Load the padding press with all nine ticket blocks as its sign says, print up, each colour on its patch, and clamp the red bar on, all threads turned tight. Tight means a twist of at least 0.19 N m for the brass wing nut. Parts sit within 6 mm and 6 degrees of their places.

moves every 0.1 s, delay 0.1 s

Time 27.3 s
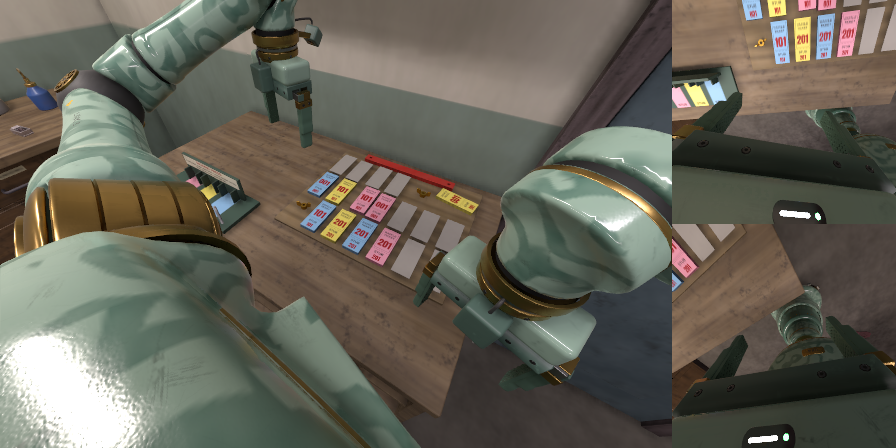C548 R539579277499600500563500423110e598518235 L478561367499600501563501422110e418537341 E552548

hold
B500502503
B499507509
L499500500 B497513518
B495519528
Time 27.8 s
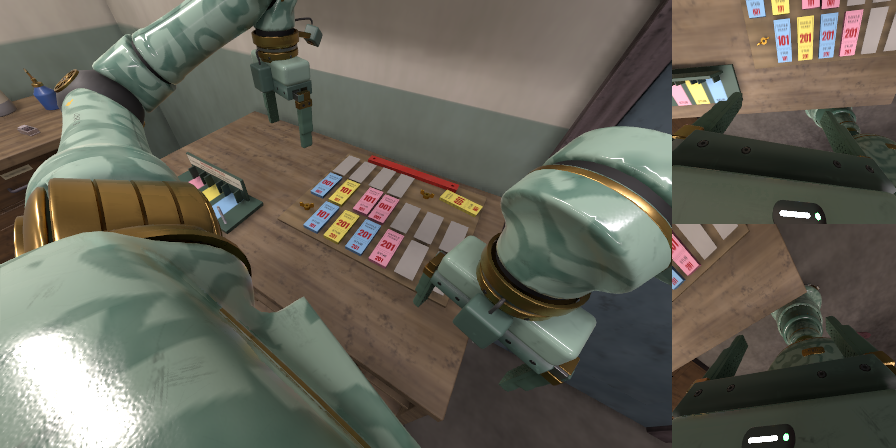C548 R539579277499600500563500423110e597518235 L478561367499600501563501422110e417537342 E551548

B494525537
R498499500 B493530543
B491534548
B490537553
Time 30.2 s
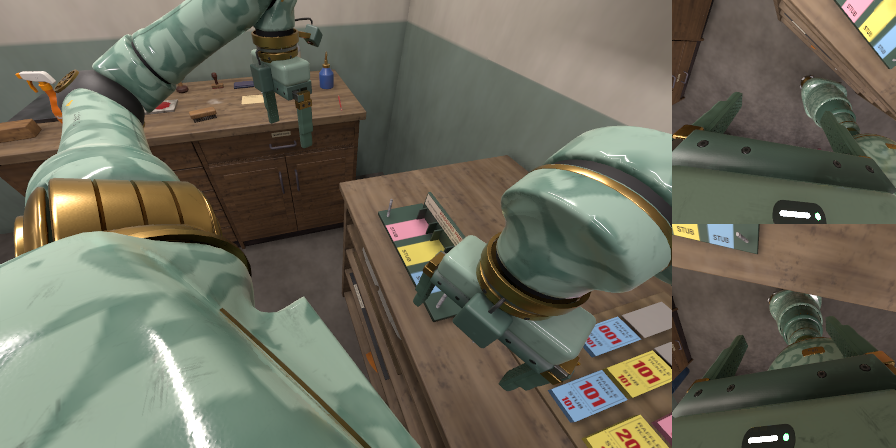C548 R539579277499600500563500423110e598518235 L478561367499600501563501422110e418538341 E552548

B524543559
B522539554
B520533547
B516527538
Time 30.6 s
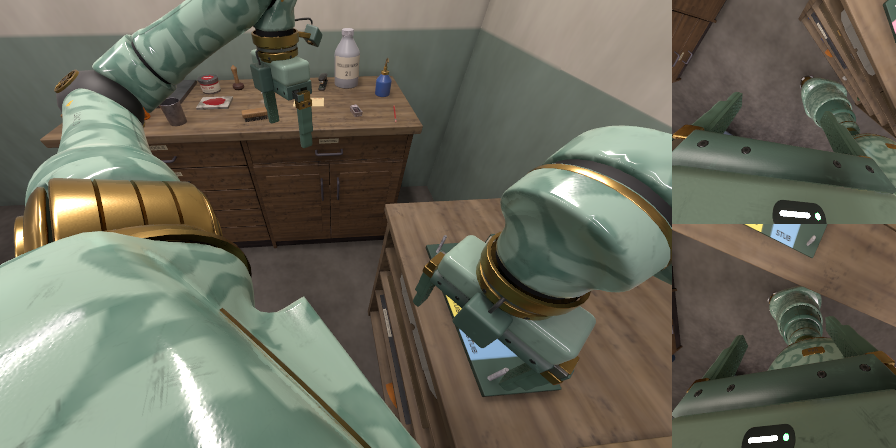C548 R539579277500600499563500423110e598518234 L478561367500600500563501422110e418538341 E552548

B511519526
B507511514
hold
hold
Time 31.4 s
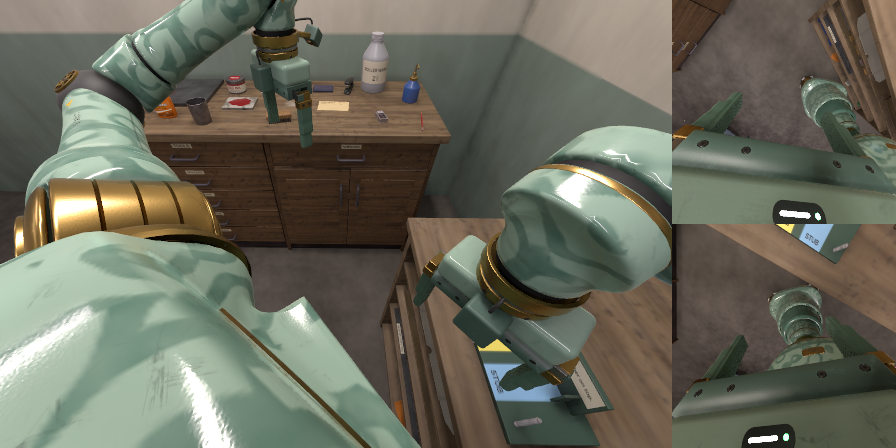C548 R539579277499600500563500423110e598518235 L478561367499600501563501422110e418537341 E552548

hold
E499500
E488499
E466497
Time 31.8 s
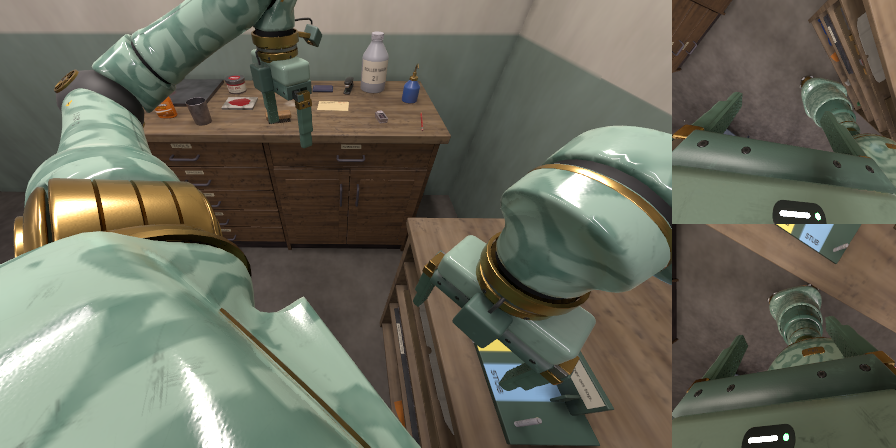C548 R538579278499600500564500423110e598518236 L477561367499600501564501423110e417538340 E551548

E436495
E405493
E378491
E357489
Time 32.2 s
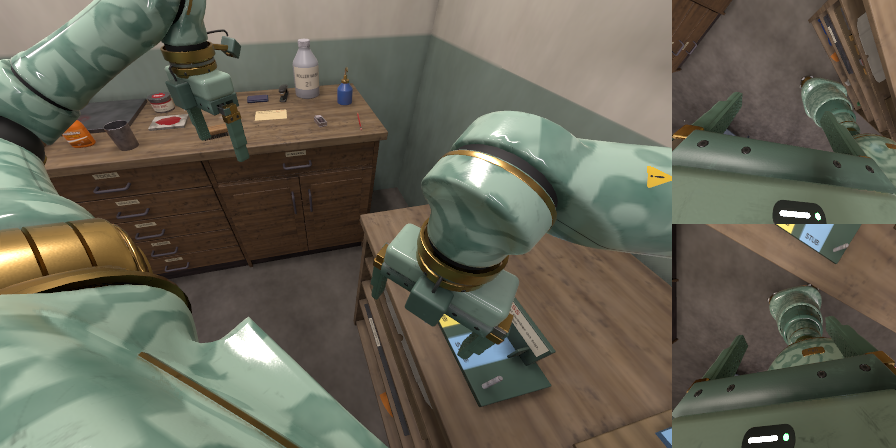C546 R520579287500600499587500450110e590519269 L431561349499600500587501450110e384538303 E531547

E345488
E341488
E345488
E358489
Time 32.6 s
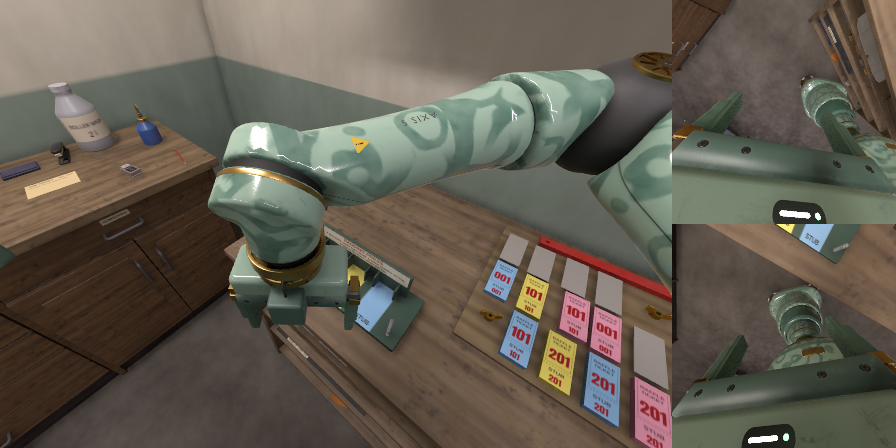C543 R481580285500600499599500516110e547520315 L373562277499600500599501516110e365539212 E492544

E379491
E408493
E441496
hold
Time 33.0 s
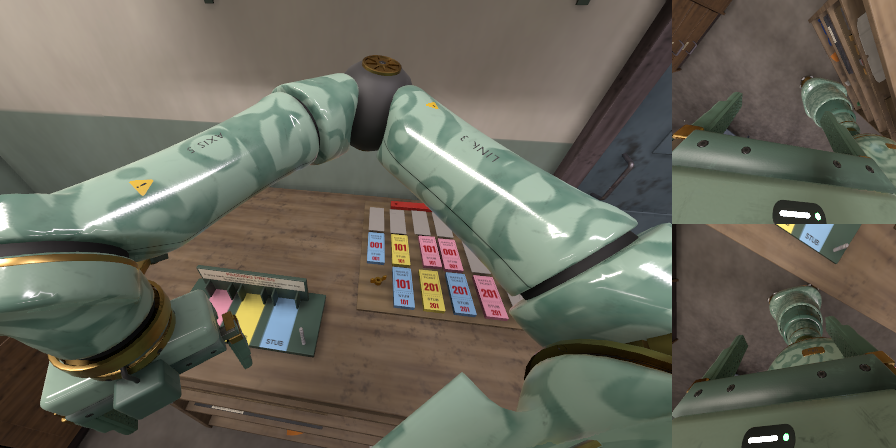C541 R459581269500600499582500558110e505521325 L365563215499600499582501557110e386540153 E466542

hold
hold
hold
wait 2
L501501501
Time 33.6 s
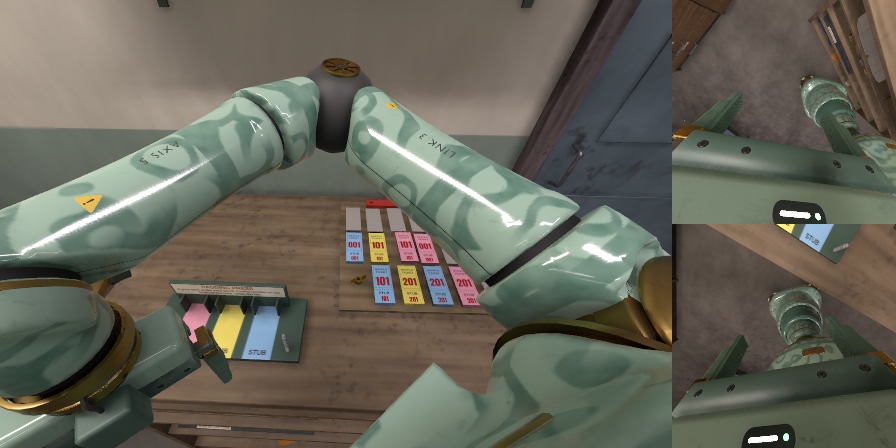C541 R457581267500600499579500561110e501521325 L366563209499600499579501561110e390540148 E463541

L506507505
L513514509
L519522514
L523527518
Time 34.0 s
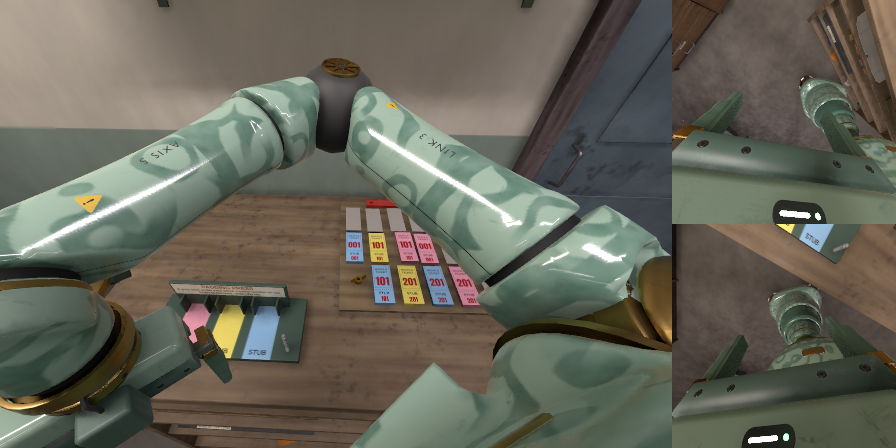C541 R457581267500600499579500561110e501521325 L371569213499600499579501561110e390541148 E463541

L524529519
L523528518
L519522515501500499500
L513515510
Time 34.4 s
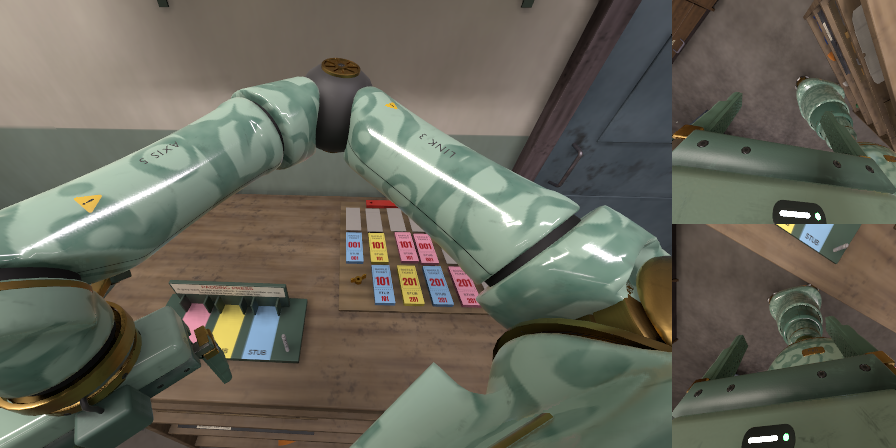C541 R457581267500600499579500561110e501521325 L380581221500600499579501561110e389539150 E463541

L507507505
hold
hold
hold
hold
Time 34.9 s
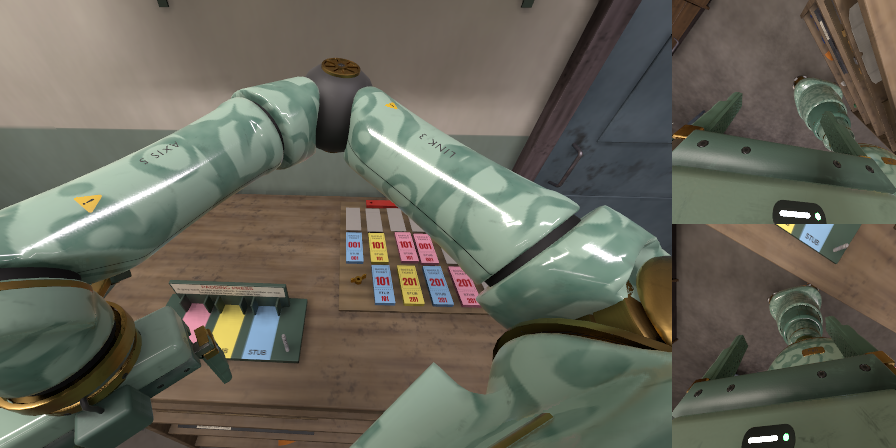C541 R457581267500600499579500561110e501521325 L382583222500600500579500561110e388538150 E463541

hold
R500500499
R500500496498502500500
R499500493496503500500e500503502
R499501490493505500500e501501502
R498501486491507499500e500501501
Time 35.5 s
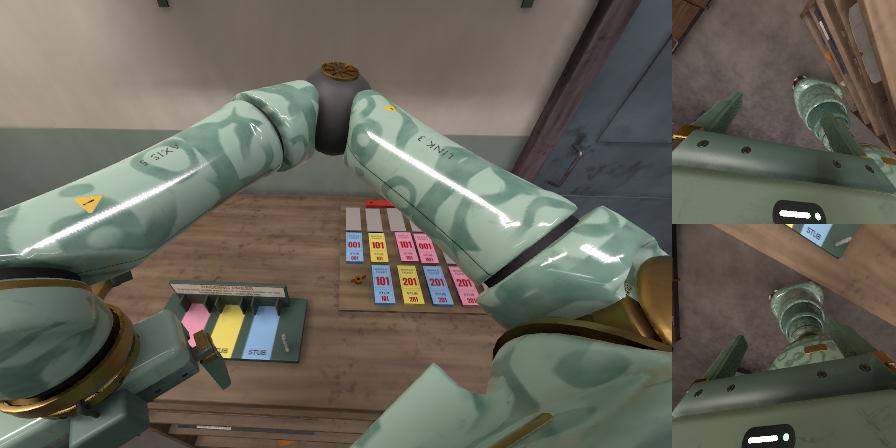C541 R457581265500600495581503558110e501521325 L382583222500600500579500561110e389538150 E463541

R497500482489509499500e499503500
R496499478487511499500e500506502
R495498475484513498500e500507502
R494495471481516497500e500505501
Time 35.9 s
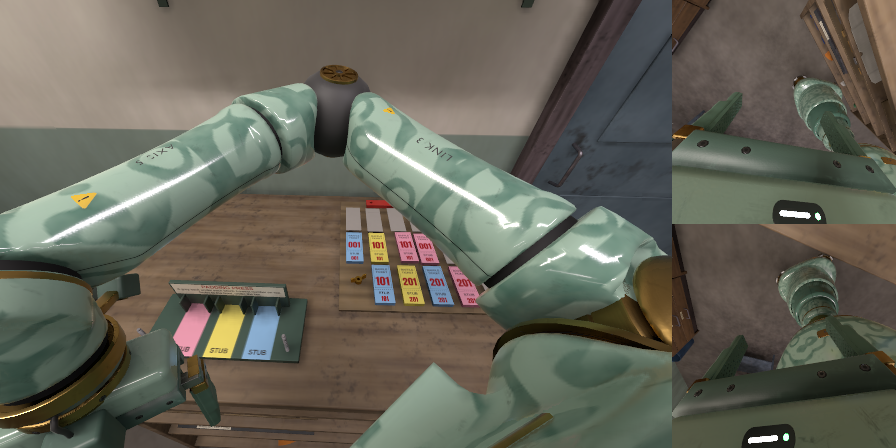C541 R455581257501597477589510544110e501523326 L382583222500600500579500561110e389538151 E463541

R492492469479519495500e500505501
R490488467477521494500e500509502
R487484466475523492500e500509502
R484479467473526489500e500506501 L500500500
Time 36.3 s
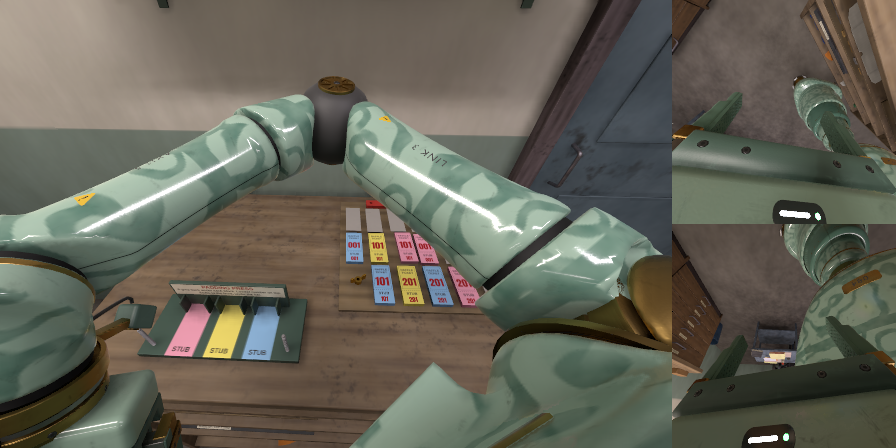C541 R451577243498586448599511513110e500526326 L382583222500600500579500561110e388538151 E463541

R483475470473527487500e501502501
R482472472473529485500e501500501
R480470476473530482500e501494500
R479470482474531479500e502487499
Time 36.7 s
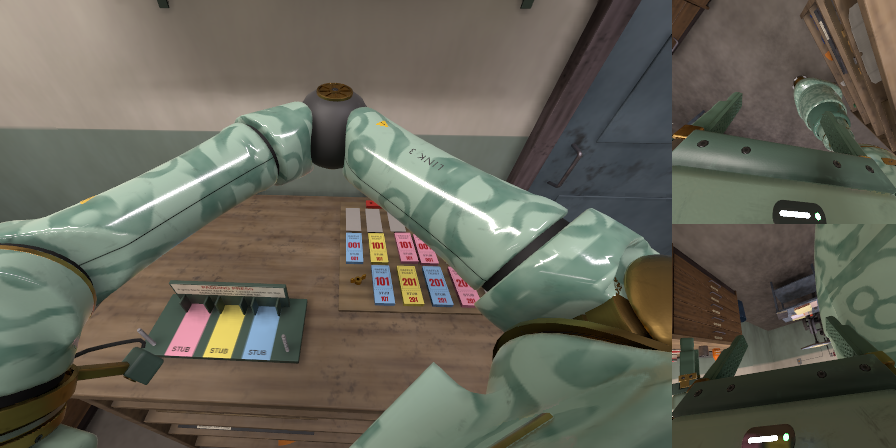C541 R444566230486561422595485471110e500525326 L382583222500600500579500561110e388539151 E463541

R476472489475533477500e504481497
R473475496475535476500e504480497
R468478505474537476500e504479496
R463483517474540476500
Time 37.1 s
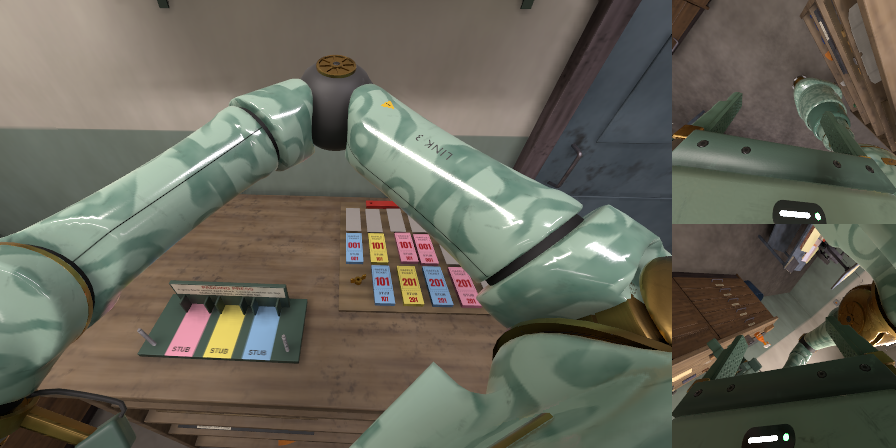C541 R432555226462540416559440445110e501516324 L381583222500600500579500561110e388539151 E463541

R460488529474543476500
R463494540474545477500
R466499551475547479500
R470502562474548481500
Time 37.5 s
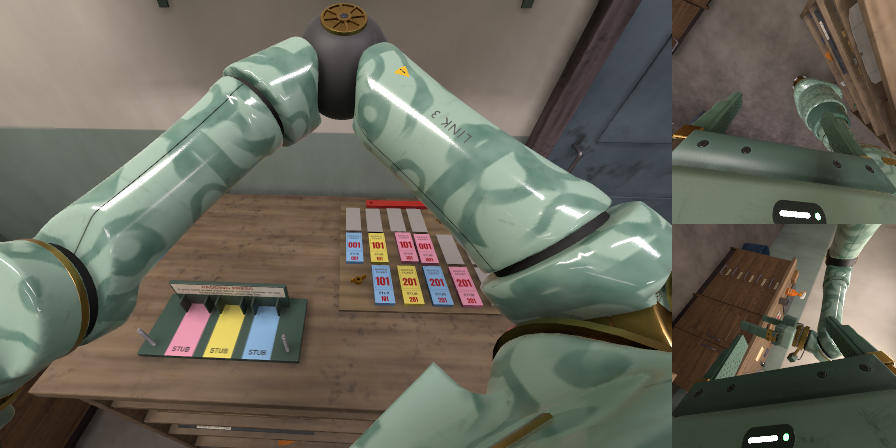C541 R416551240427531440496409458110e504506321 L382583222500600500579500561110e389538151 E463541

R475503570472549483500e506484495
R481503575468550484500e506485495
R487502574464550486500e505493499
R493503570461549489500e504498502
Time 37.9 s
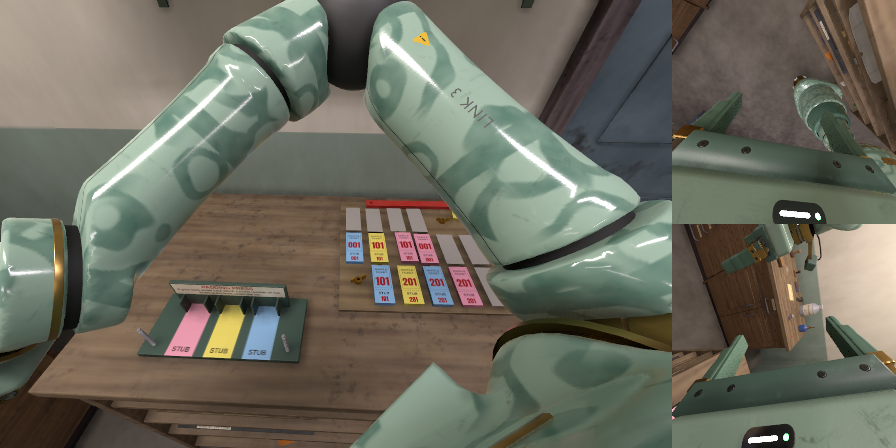C541 R405552270408538487460411520110e506502320 L382583222500600500579500561110e389539150 E463541

R500507565459548491500e504500503
R508510560460547492500
R515513553461546493500
R520514544463545494500
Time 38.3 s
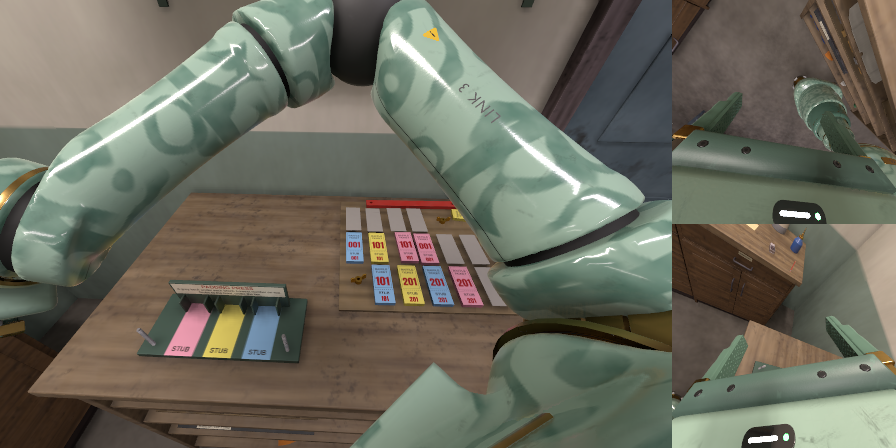C541 R406556298419555522489449585110e509502322 L382583222500600500579500561110e389538150 E463541

R524515535465544494500e503501503
R527514527468542494500e503502504
R528514520470540494500e502502503
R528512513472537494500e503502503
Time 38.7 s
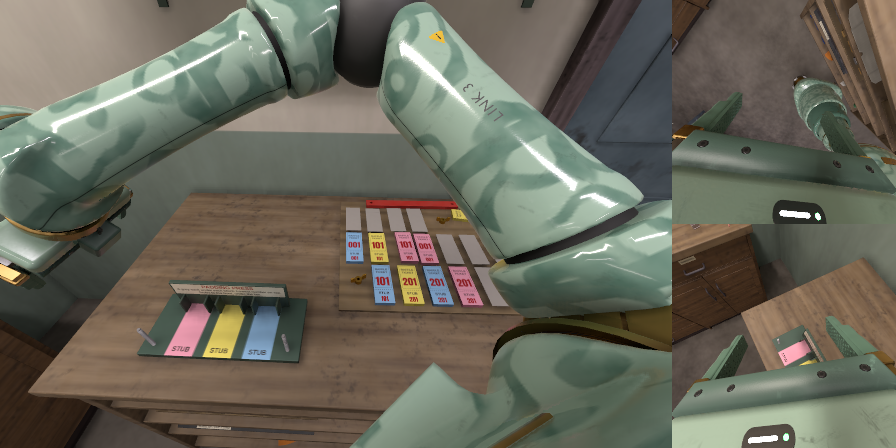C541 R416563312445577533546495589110e510503324 L382583222500600500579500561110e389539150 E463541

R527510506475535493500e503502503
R525507502477532493500e502501502
R523505498479530493500e502501502
R521503495481527492500e502502502
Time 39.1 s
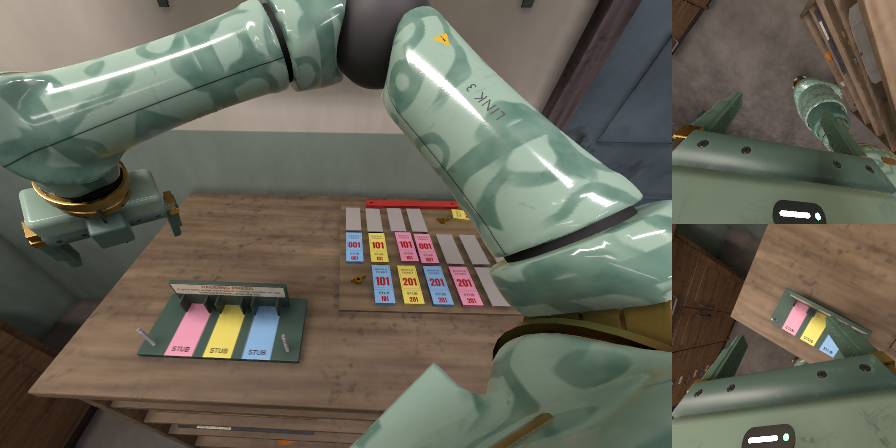C541 R427566315469592523584515552110e512503325 L382583222500600500579500561110e389538150 E463541

R520501494483524492500e502503503
R519500496486521493500e504503504
R519499499488518493500e504502504
R520498503491515492500e507502505
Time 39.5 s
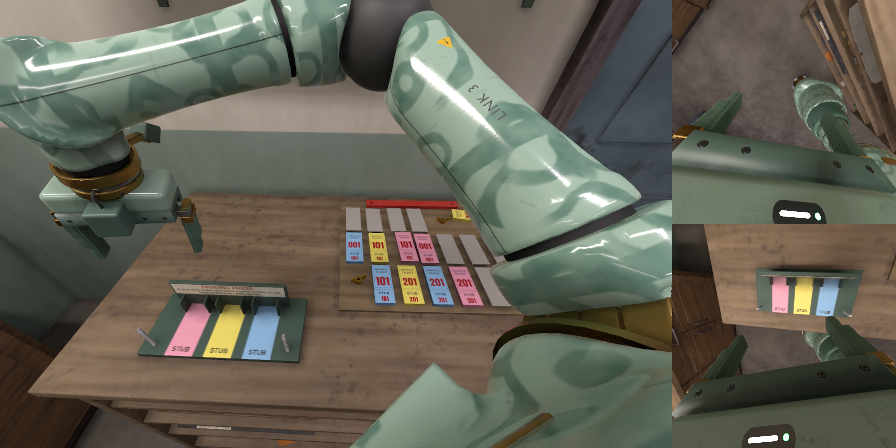C541 R436567313486599508598512516110e514504327 L382583222500600500579500561110e389538150 E463541

R520498507494512492500e507502505
R518499508496509493500e507503505
R515499507497505495500e505502504
R510499505498503497500e504501503
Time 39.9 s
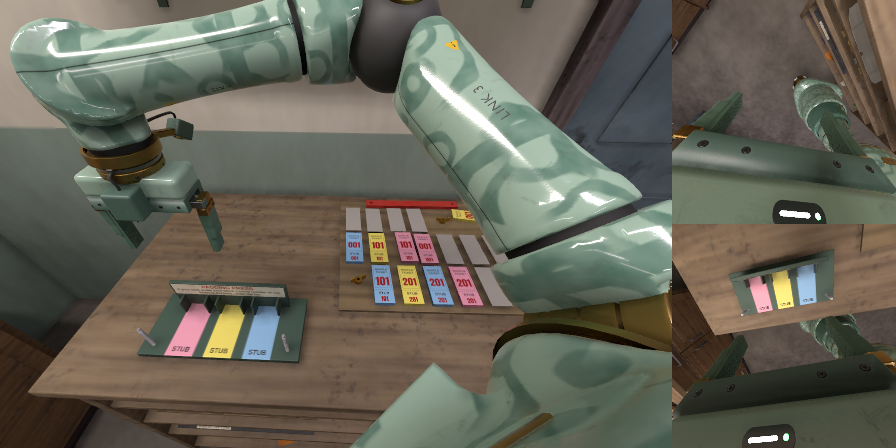C541 R444566316498600501600502499110e517506329 L382583222500600500579500561110e389538150 E463541

R505499503500502498500e502500501
R502500501
hold
hold
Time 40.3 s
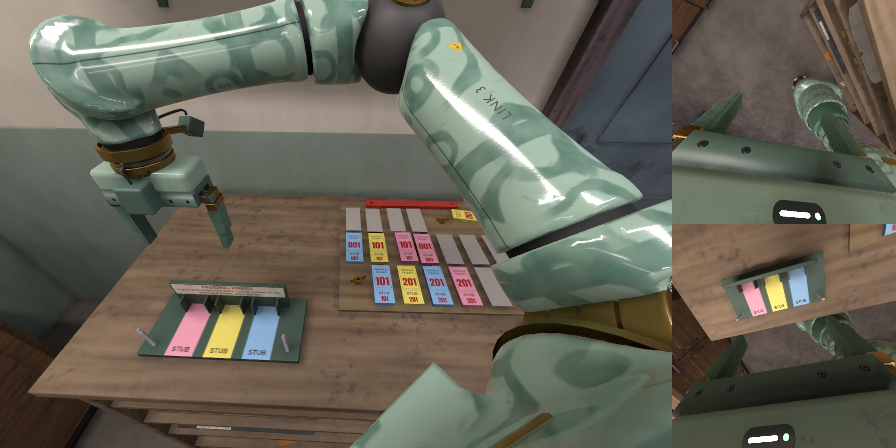C541 R446566317500600500600500496110e517506330 L382583222500600500579500561110e389539150 E463541

hold
L501500500
R500504500e500503500 L500504500e500504501
R500510500e499507501 L500509500e499512501
R500515500e499512502 L500514500e499520501
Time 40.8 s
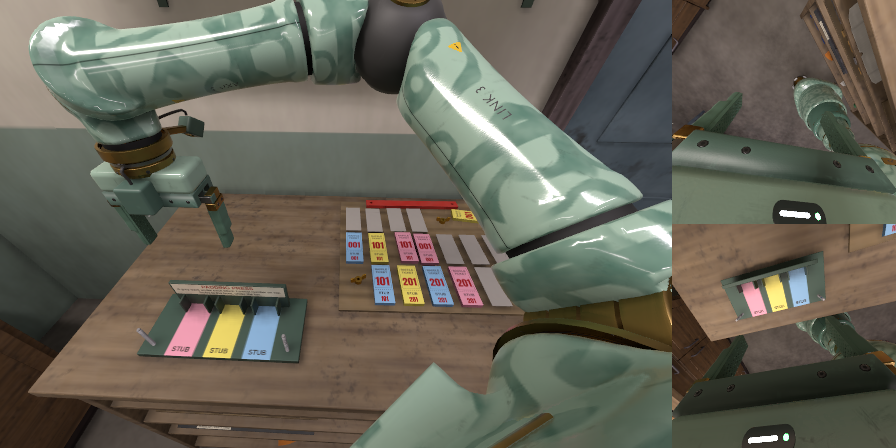C541 R446567317500600500600500496110e517506330 L382584222500600500579500561110e388540150 E463541

R500519500499500500500e499516503 L500519501e499525502
R500524500e498520504 L501524501e498529502
R500528500e498522505 L501528500e499533502
R500526500e498521505 L500526500e499533502
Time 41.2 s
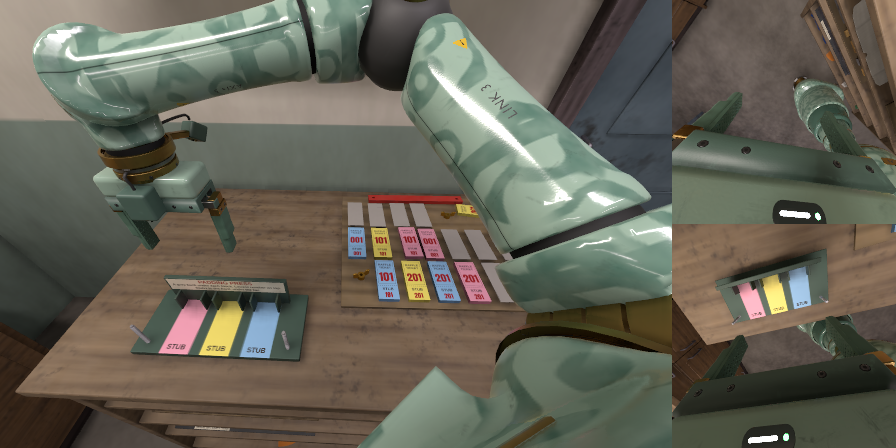C541 R447568315500600499600500496110e518506329 L383584220500600500579500561110e390544149 E463541

R500522500e498520505 L500522500e498532503
R500522500e498520505 L501522500e498531503
R500521500e498520505 L501522500499500499500e498531503
R501521500e498520505 L500522500e498530503
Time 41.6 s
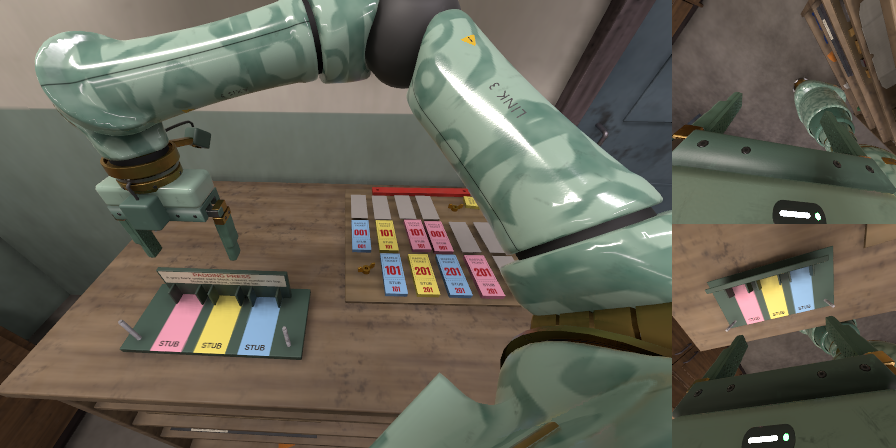C541 R449569312500600500600500496110e519505328 L386585217500600500579500561110e392548147 E463541

R501522500e498520506 L500523500500500500500e499530502
R500522500e498520506 L500522499e500529501
R500521499e497519505 L501520500e500527502
R500518500e498516504 L500518500e499524502
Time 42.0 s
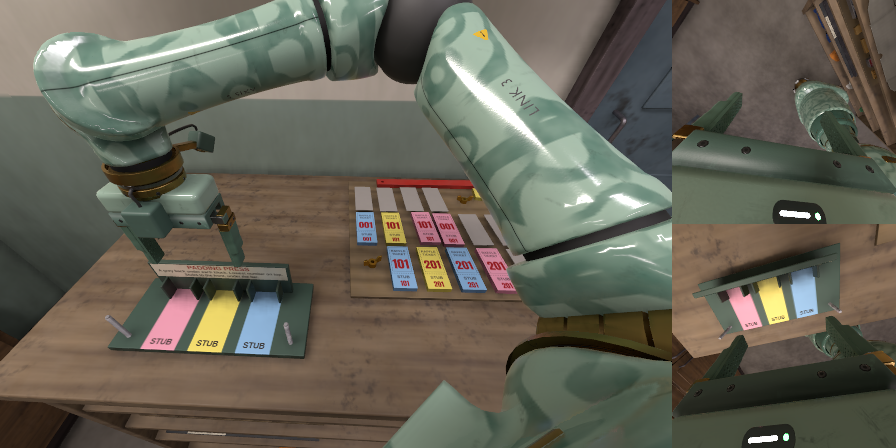C541 R452568309500600500600500496110e521503328 L388585214501600499579500561110e394550144 E463541

R501519500e498517505 L500519499e500524501
R501520499e498518505 L501521499e500525501
R500520499e498518505 L501521500e500524501
R501520499e498517505 L500520500e500524501
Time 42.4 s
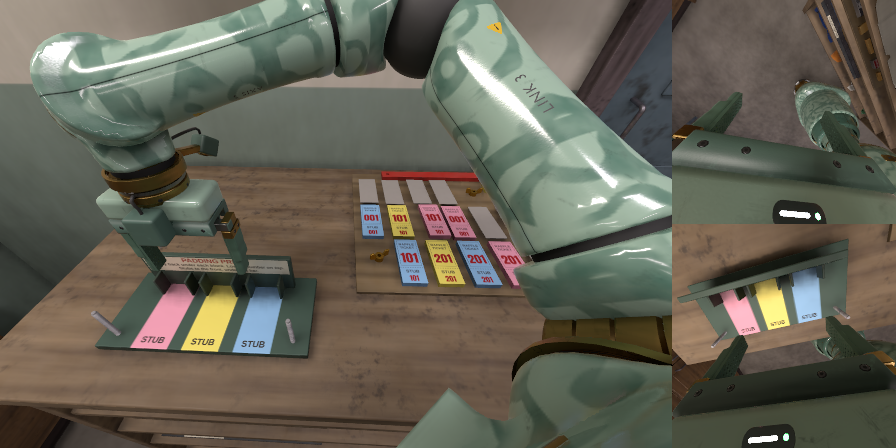C541 R455568305500600500600500496110e523502326 L391584210501600500579500561110e397552141 E463541

R501519499e498515505 L500519499e501522500
R501515499e498512503 L501516499e501518499
R501511499e499510502 L501511499e500515500
Re500506501 L501505499500500501500e500510500
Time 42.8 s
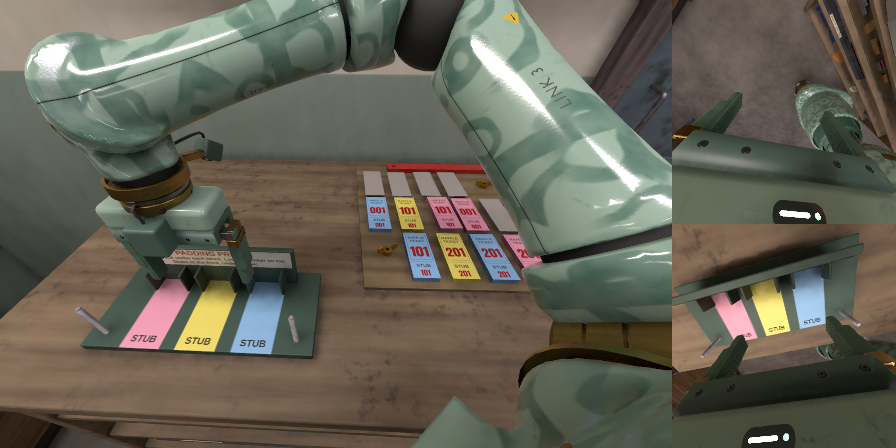C541 R457567301500600500600500496110e525499325 L393584207501600500579500561110e399552138 E463541

Le500502498
R501499499
hold
hold
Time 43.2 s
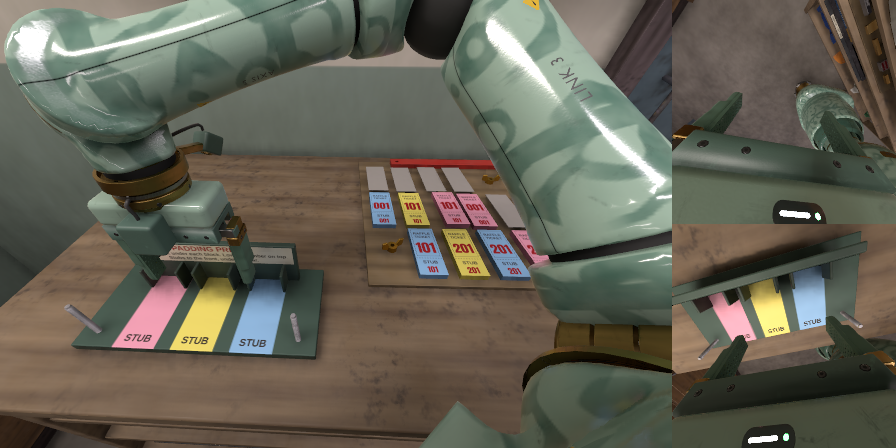C541 R459565300500600500600500496110e526497323 L395581205500600500580500561110e400549137 E463541

hold
R512500508501500500460
R525499517501500500460
R536499524500500500460
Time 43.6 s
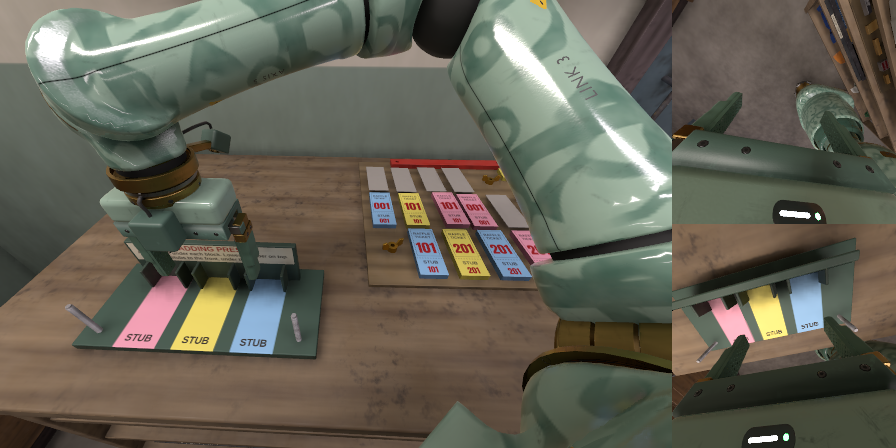C541 R464565304500600501600500496074e532497326 L395582206500600500580500561110e400549137 E463541

R542500528499499500488
R545500530
R547500530
R547500528
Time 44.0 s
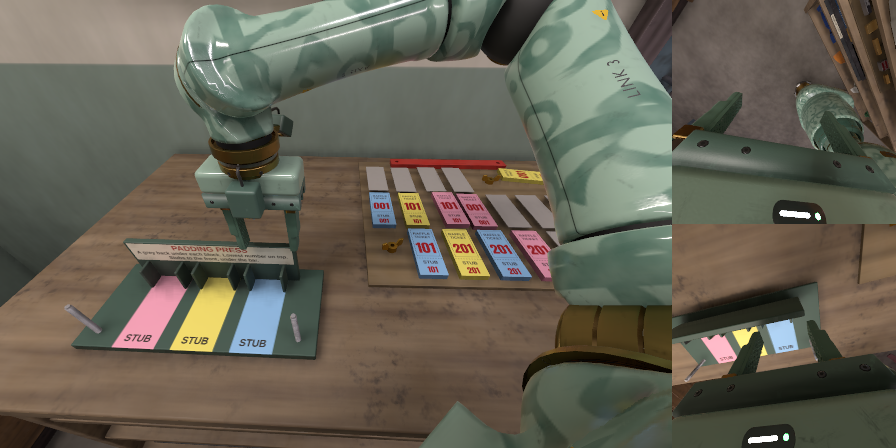C541 R482565317499600500600501497062e553500331 L394582205500600500580500561110e400549137 E463541

R548500526
R549500525
R550500524
R551499523
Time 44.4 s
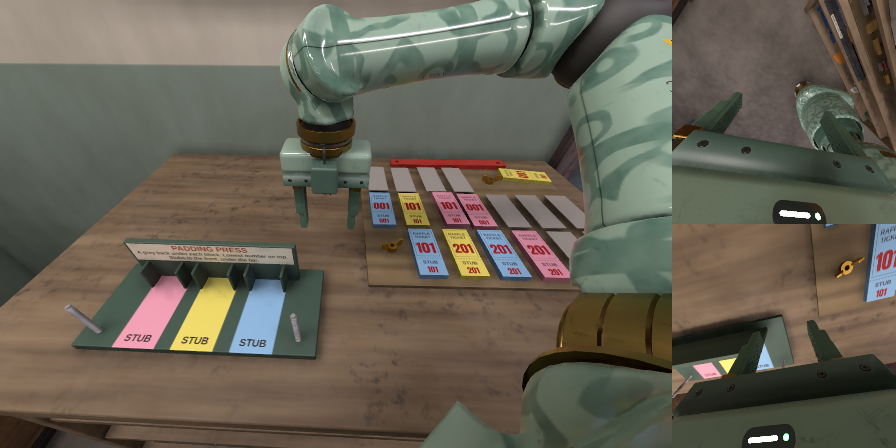C541 R503565328499600500600501497062e576507331 L394582205500600500580500561110e400550137 E463541

R551500521
R552500518e545530487
R553500516e542535485
R553500514e539535482
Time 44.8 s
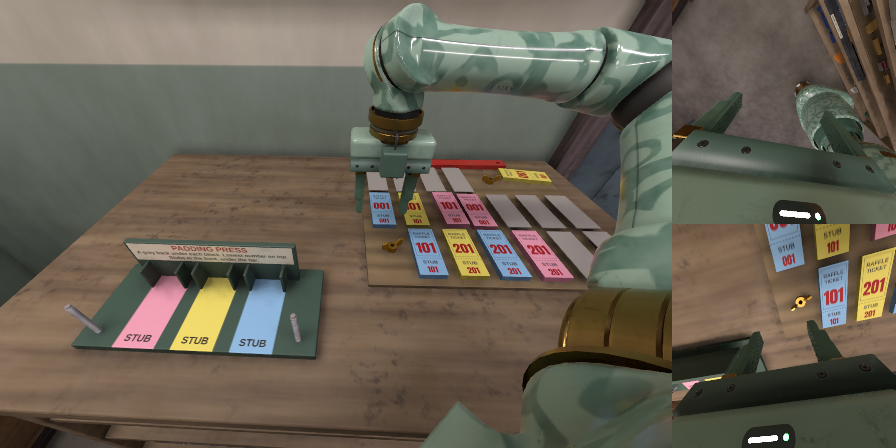C541 R525564337499600500600501497062e597520325 L395582205500600500580500561110e400549137 E463541

R554500513e535535479
R555500510
R554500507
R548499504
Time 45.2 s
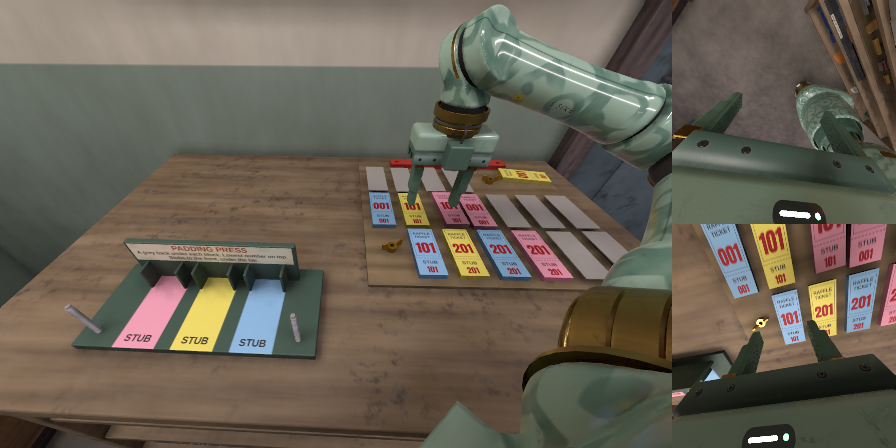C541 R548565342499600500600501498062e611536315 L394582206500600500580500561110e400550137 E463541

R542500502e518516477 Le499500500
R542500501e519505473 Le500500499
R549499499500499498500e522500466 Le500500499
R554499496e521498461
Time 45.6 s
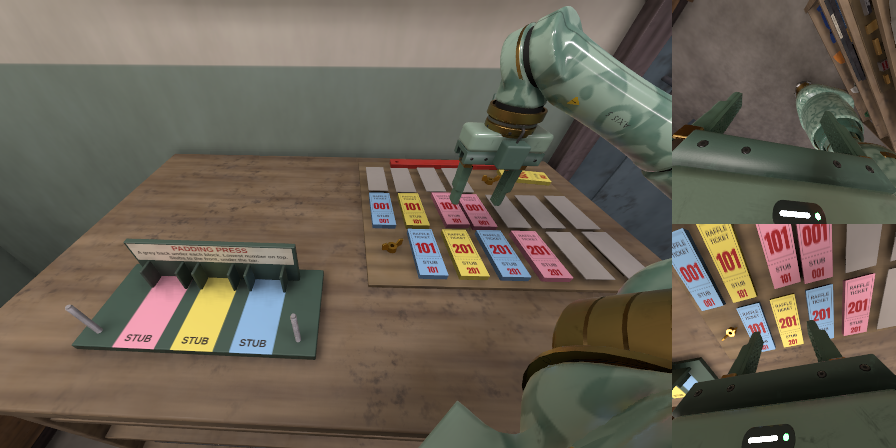C541 R568565343499600500600501498062e620541303 L394582206500600500579500561110e400550137 E463541

R555499493e521499457
R554499490e518498456
R554499487e514496457
R553501485e511496458
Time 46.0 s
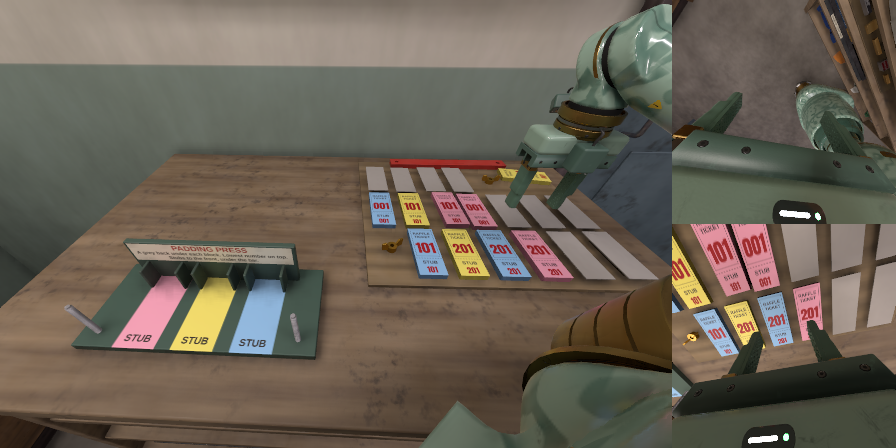C541 R591564339499600501600501499062e628540284 L395582205500600500580500561110e400549137 E463541

R553504485e508496459
R550510485e505498463
R544522486e503506466
R534530488e501512473
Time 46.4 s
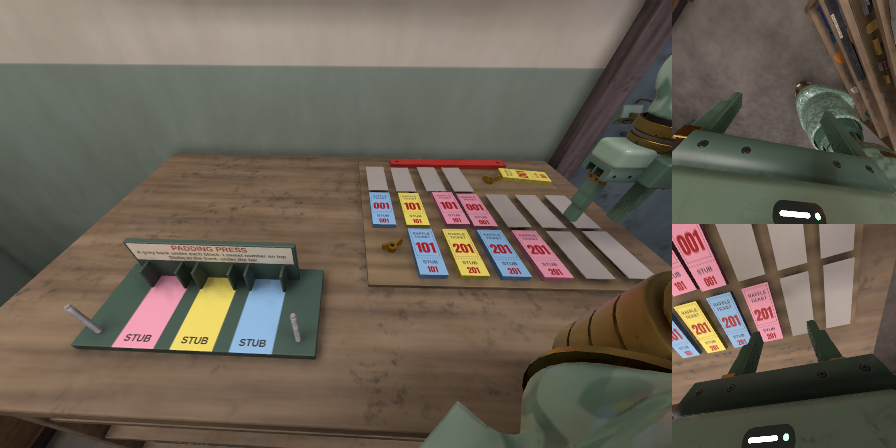C541 R613570333499600500600501499062e631541267 L394582206500600500580500561110e400549137 E463541

R520530493e499514485
R508524498
R502512500
hold
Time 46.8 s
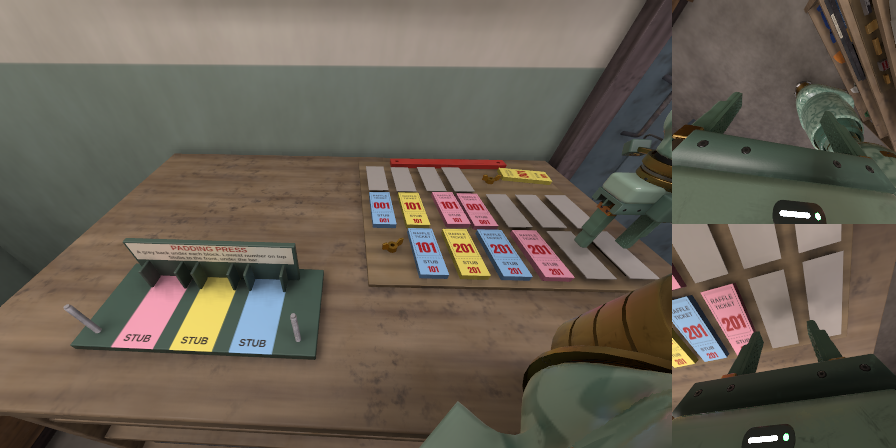C541 R618580331500600501600500499062e631546262 L395581205500600500580500561110e400549136 E463541

hold
hold
R497507502
R494514503499500499500
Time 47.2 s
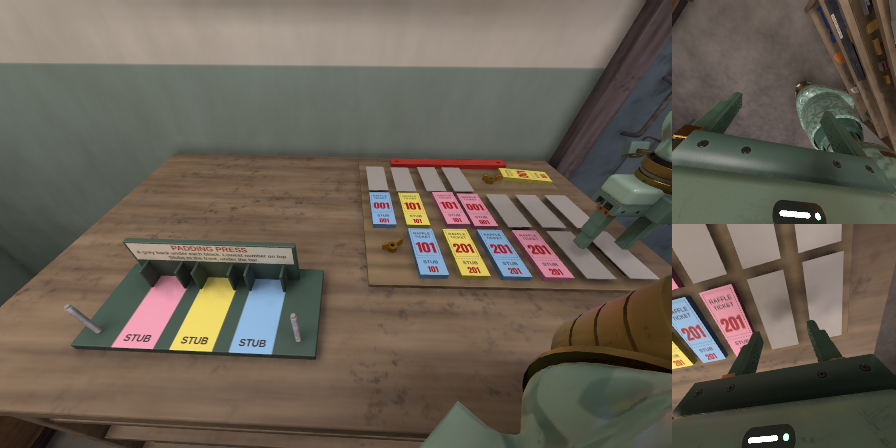C541 R618581332500600501600500498062e631546263 L395581205500600500580500561110e400549137 E463541

R494517503
R496516502e498514503
R498512500e498513501
R500508499e499506499
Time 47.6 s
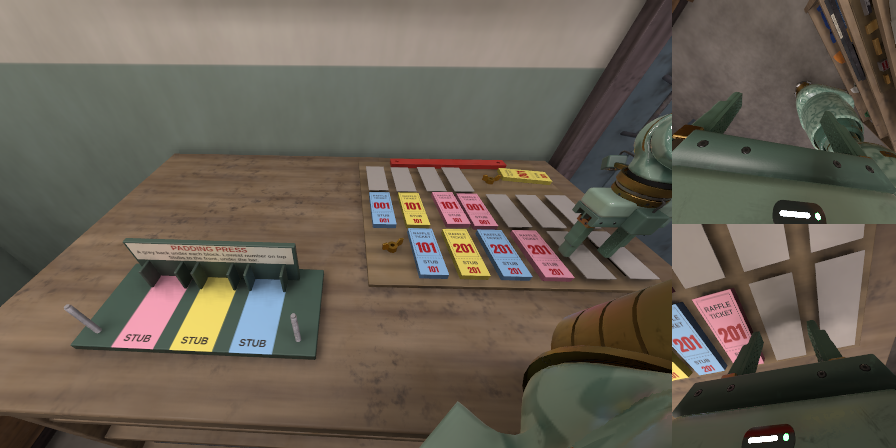C541 R616588332501600500600499498062e630551264 L395581205500600500580500561110e400549137 E463541

hold
hold
hold
R500500500500500500484
hold
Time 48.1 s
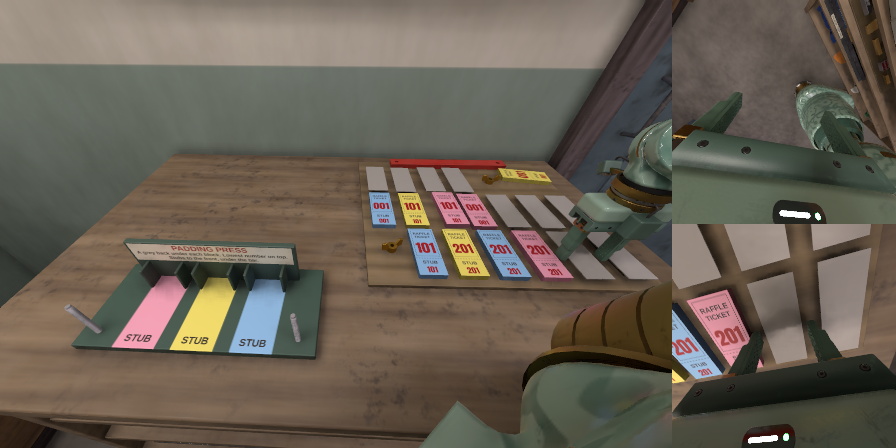C541 R616589332501600500600499498062e630552264 L394582206500600500580500561110e400549137 E463541

hold
hold
R500492500
R500479500500500500496
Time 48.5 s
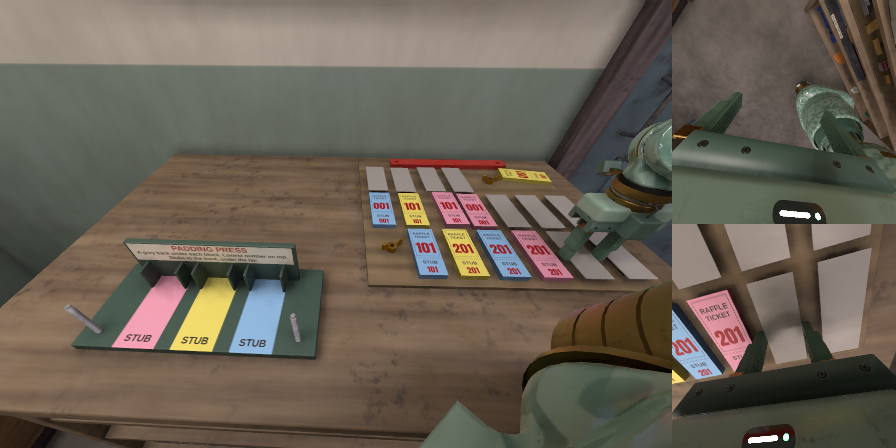C541 R616589332501600500600499498049e630551264 L394582206500600500580500561110e400549137 E463541

R497465501e503475505
R491455503e502464509
R481455507e501456512
R468462511e498459519
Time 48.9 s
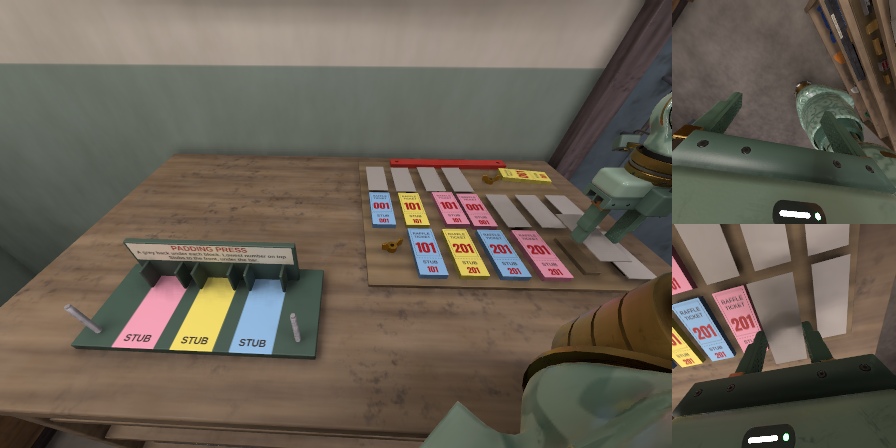C541 R613572333501600500600499498049e631535267 L395582205500600500580501561110e400549137 E463541

R459473514e495466524
R452486516
R448494516501500501500
R448498515
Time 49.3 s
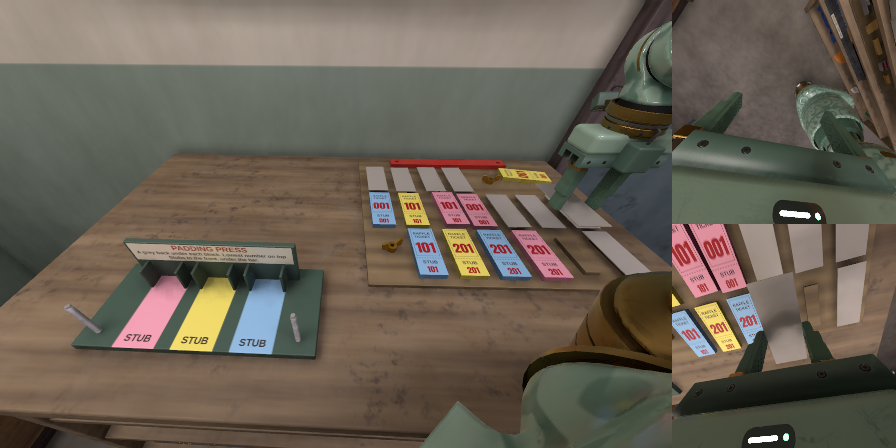C541 R595563339501600499600499498049e628524280 L395582205500600499580501561110e400549137 E463541

R447500512e489499540
R446501509e486505543
R446500506e482508544
R445500503e478513546
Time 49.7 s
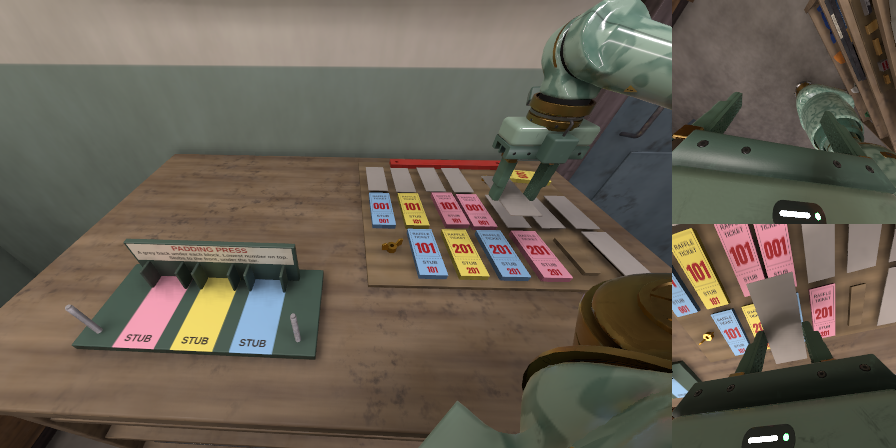C541 R571563344501600500600499498049e621525299 L394582206500600500580501561110e400550137 E463541

R453500501
R466500500
R475500498
R477500498
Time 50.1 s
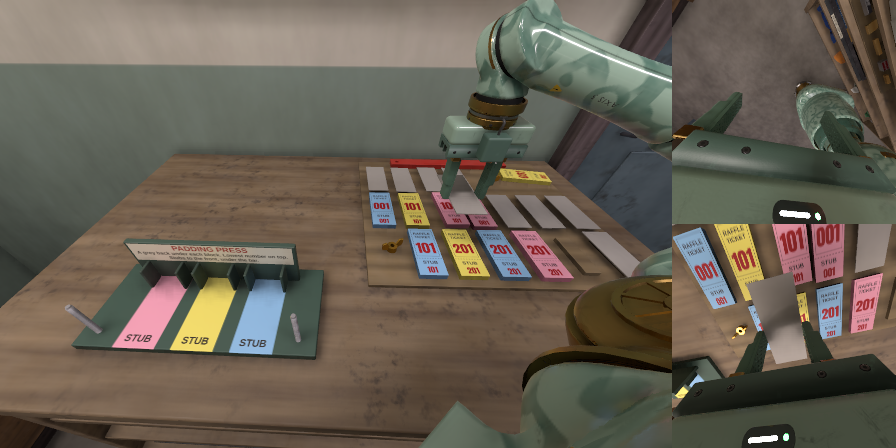C541 R553563344501600500600499498049e613533313 L394582206500600500580501561110e400549137 E463541

R477500498e482516521 Le499500500
R470500497e478508524
R459498494e470502528
R451499492e465497529
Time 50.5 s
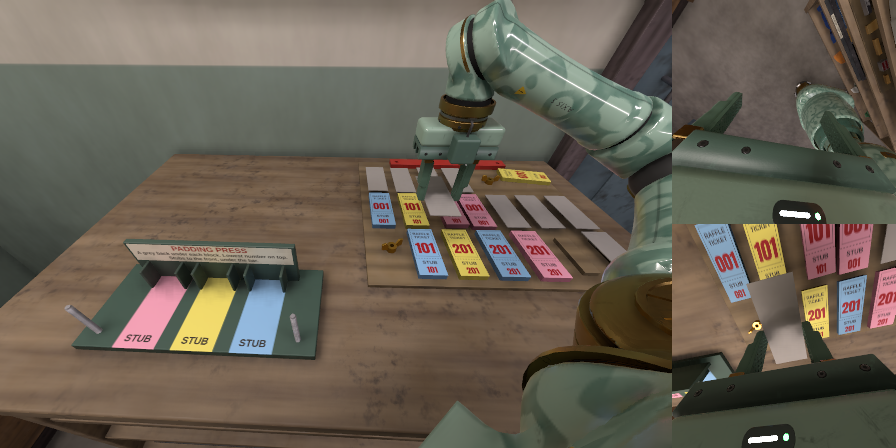C541 R541563342501600500600499498049e602537324 L394582206500600500580501561110e400550137 E463541

R448499490e461492527
R448499488500501501500e459489524
R448499486e459484520
R448500484e459480516
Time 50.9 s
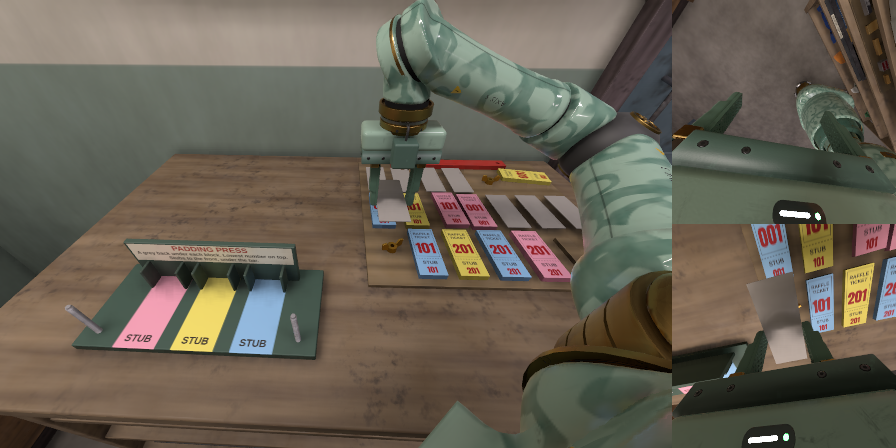C541 R518563337501600500600499498049e583532335 L394582206500600499579501561110e400550137 E463541

R448499483e457479513
R449499482e456478509
R449500481
R449500479
